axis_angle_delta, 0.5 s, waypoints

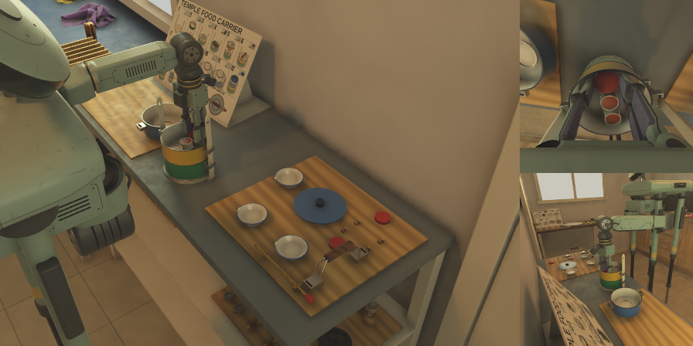R 624 331 888, 0 0 -100, 18 -98 0, 39. Base. Camera 36 -776 1742, 46 63 -63, 80 -59 0

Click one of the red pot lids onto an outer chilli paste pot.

position: 0.0 0.0 -0.4; rotation: -0.38 0.92 -0.01 0.5; gripper: 2.5
base: 0.0 0.0 0.0
